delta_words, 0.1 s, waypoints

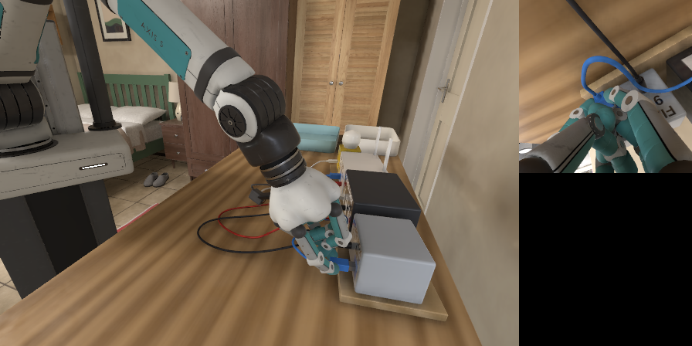R 115 269 304, 50 86 -8, 85 -51 -12, 24, tips 0 32 88, 11 -5 149, -3 -12 124, 9 -13 107, -15 -7 150. Base. Camera 1162, 0 40 92, 100 -1 0

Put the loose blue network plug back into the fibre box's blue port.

R right 2 down 2 cw 1 tipleft 1 open 7t500496512i486503493m490494484r504497487l512502494 B500501500
